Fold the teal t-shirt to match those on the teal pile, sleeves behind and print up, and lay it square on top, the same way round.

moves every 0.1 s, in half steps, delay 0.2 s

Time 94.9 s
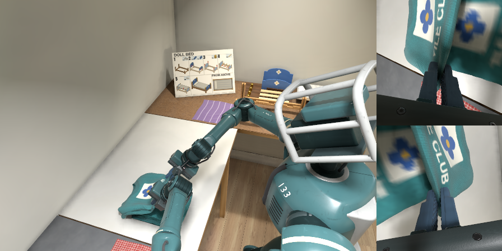C537 R476711445439579508425440527007e556665500 L467711415451580535576559472008e488653321

R527522493501500501500e517540500 L527522490
R528522491e520538503 L527520490500500503500
R528522491e518540498 L528520491
R527520493501500501500e520540497 L527522493
R525520494e521540496 L525522491
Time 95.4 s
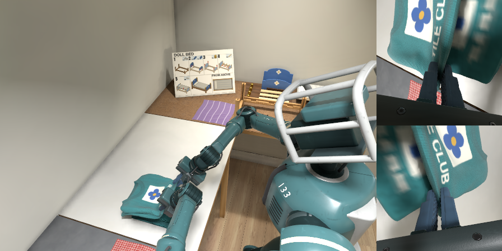C537 R484717443438578509426439527007e560676500 L474717412451579536576559472008e488657320

R524520493 L524518493500500503500
R521518493 L521516493
R520516494500502503500e514518500 L521516493
R518516496e517524497 L517514494
R516512496e513522496 L514512494
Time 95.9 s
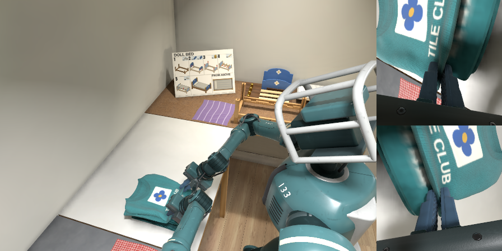C537 R490722441438578509426438526007e565683499 L480722410450579536575560473008e488660320

R510508496e507512499 L508508497500500500500
Re503506500
hold
R503506500
hold
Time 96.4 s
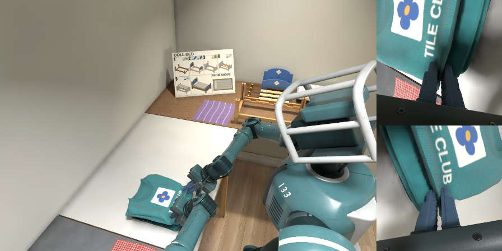C537 R492724440436576510428436527007e567686499 L482724410449578536575561473008e488661320

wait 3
R506504500499498493500 L506502500499500496500
R510502501498498490500 L507502501500500494500
R509500503497500492500 L509500503499500493500
R509498503497500492500 L509498503499500493500
R509498503499500493500 L509496503497500494500
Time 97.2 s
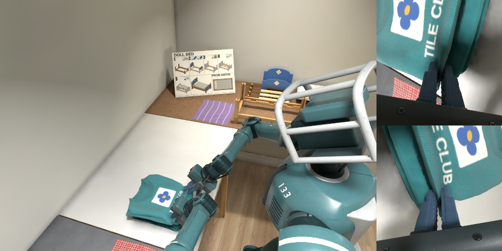C537 R493723440439579508425439527007e567686499 L483723410451580536576559473008e488661320

R509498503500500494500 L509498503497500494500
hold
hold
hold
L500500500
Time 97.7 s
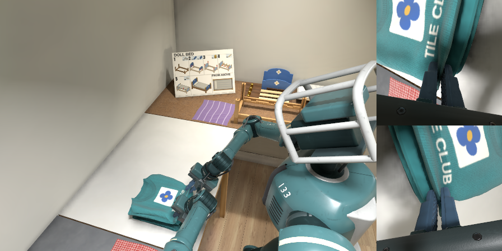C537 R495723441442581508423442527007e567685500 L485723410454582535578556472008e488661321

R500500500499500499510 L500500500500502500509
hold
R499500501
hold
hold
hold
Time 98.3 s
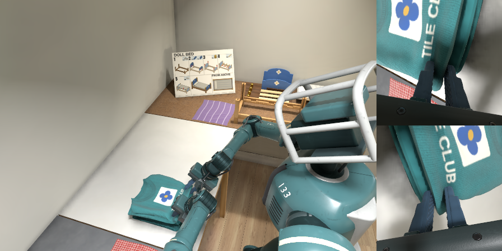C537 R495723441442581507423443527017e567685500 L485723410454582535578556472017e488660321

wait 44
R501498499500500500517 L501498499501500499517
R504492499 L504494499500500497500
R506488497499500499500 L507488499500500497500
R508486497499500496500 L510486498499500496500
R511484497497500494516 L511484497499500493516e499480499
R516480496497500492500 L514482494497500492500
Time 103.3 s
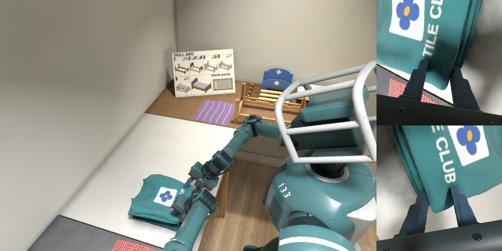C537 R496721441443582507422444528034e567684500 L486721410455582535579555472034e488659320

R517476494497500492500 L517478494497500492500
R517472494496500490500 L517472494496500490500
R513468496496500487500 L514468494497500489500
R507464499496500487500 L510464498496500487500
R504462499497500486500 L506460500496500484500
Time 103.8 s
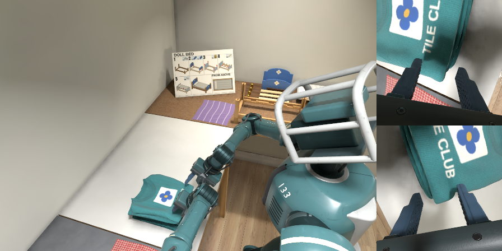C537 R500714439451587504417452529050e565681501 L490714408463587533583546471050e488654319

R503456500496500484500 L503456500496502484500
R501450499494500483500e475468497 L501452499496500484500
R501446499494500483500 L501446499494500483500
R501458499496500487500 L503458500494500486500
R500480497 L501480501
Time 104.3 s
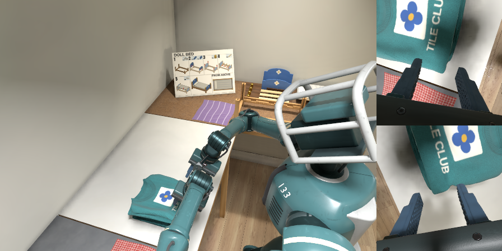C537 R501703439462593501412464531050e559674500 L491703408475592529589534469050e488647319

L500496500
L500500500
hold
R501500501499500499500
R500500503499500499492 L497500500501500499492
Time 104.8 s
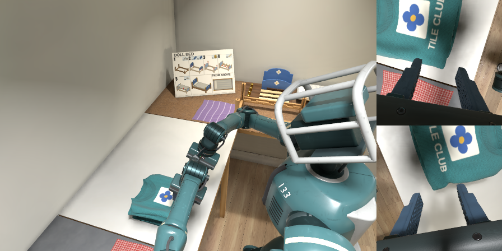C537 R501699439466594500410468531050e557672499 L491699408479594527590530468050e488646319

R490502510500500497500 L486500497500500497500
R480502520499500496500 L474502495499500496500
R475502526497500494500 L465502493499500496500
R472502531497500494500 L459502493499500496500
R469504531499498493500 L455504492499500493500
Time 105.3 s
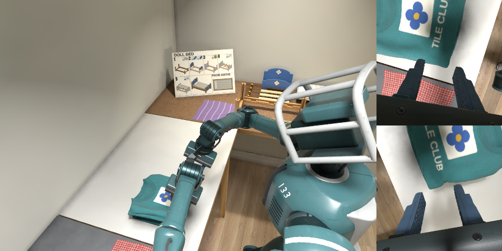C537 R497699443470595498409472532042e558672500 L485700407482595527591527468042e488647317

R468508533497498492500 L452506492499498493500
R466510534496498490500 L449508492499498493500
R466512537494500492500 L449510492497500492500
R466512537496500493500 L449512492497500492500
R468516536497498492500 L449514495497498492500
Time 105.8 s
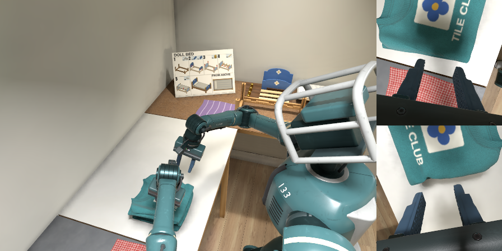C537 R488702453478597494407481532042e557672499 L472702405489596524593519468042e488649316

R466518534496498490500 L450514496497498492500
R466520534496498490500 L449516498497498492500
R466526537496498490500 L448524496497498492500
R468532536494498492500 L446530498497498492500
R471538530496500493500 L450534499497498492500
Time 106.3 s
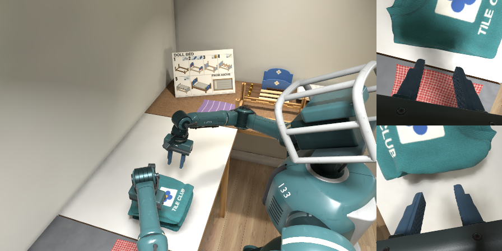C537 R479708462488599490405491530042e553672496 L458707404496598522595510470042e488653321

R476542524496498493500 L458538500497500492500
R482542516496498493500 L469540500499500493500
R489542509496500496500 L480540503499498493500
R493540501497500497500 L487538504499498496500
R494538500499500496500 L493538504499500496500
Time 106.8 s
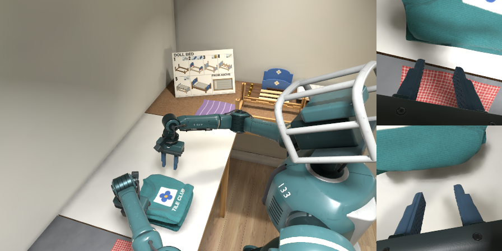C537 R473717466493599485404498529042e549674493 L450716404503598520595503470042e488658329

R496534496 L497536506
R497530494500500497500 L499532504499500499500
R500518497 L499518504499500499500
R500506500
L500500500
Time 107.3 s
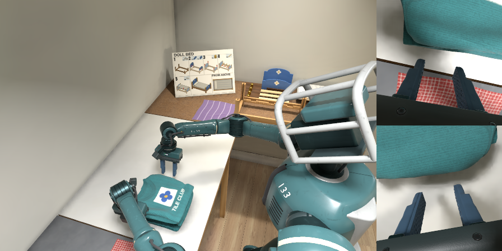C537 R473726466496599485404501529042e548677490 L448724405506598518595500470042e488662333

hold
R499498499
R497498494 L500502503
R497496492 L497504506
R496496490 L499506507
R496498490 L499504507
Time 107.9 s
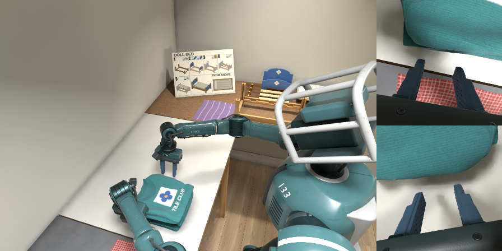C537 R472725465496599485404501529042e547677490 L448724405506598519595500470042e488663334

R496498490 L499504507
R496498490501500501500 L499504507
R494498489 L499502507
R496500487 L499500507
R497500489 L500500508
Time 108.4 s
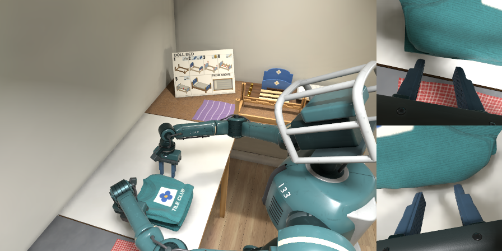C537 R471725463495599485404500529042e546677489 L448726407506598518595500470042e489663337

R497500489 L503500508
R496500490 L504500507500498500500
R496500490 L501500507
R497500489 L501500507
R497500489 L503500508
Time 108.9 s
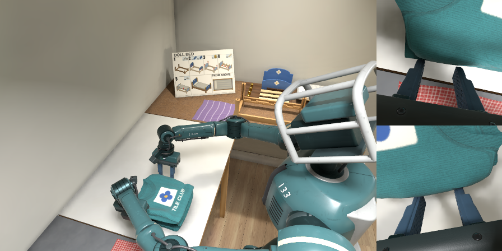C537 R470725460495599485404500529042e545677487 L448726409506598519596500471042e489663339

R496500487 L503500508
R496502487 L503500508
R496502490 L503500508
R497502492 L503500508
R497502489 L501500507
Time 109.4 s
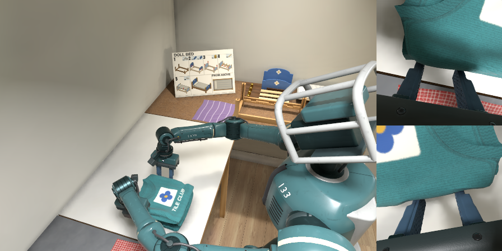C537 R469725456495599485404500529042e543677486 L449726412506598518596500471042e489663340

R496502487 L501500507
R496504487 L503500508
R497504492
L501502504
hold
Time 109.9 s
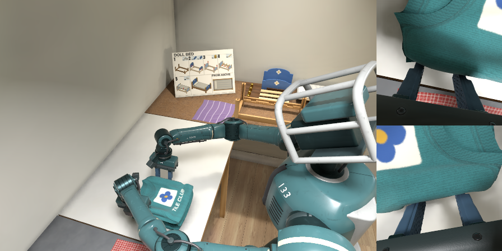C537 R468725454495599486404500529042e542677484 L450726414506598518596500471042e490663342

hold
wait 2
R504502507 L497500494
R507500515 L496500487
R509498523 L494498483
R507496524 L494498483499502501500
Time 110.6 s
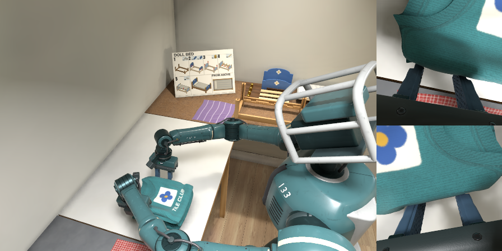C537 R469725454495599486404500529042e543678485 L449726413506598519596500471042e489663341

R510496527 L494496480
R513494530 L496496479
R513492530 L496494479
R514492531 L497492477
R514492528 L498490479
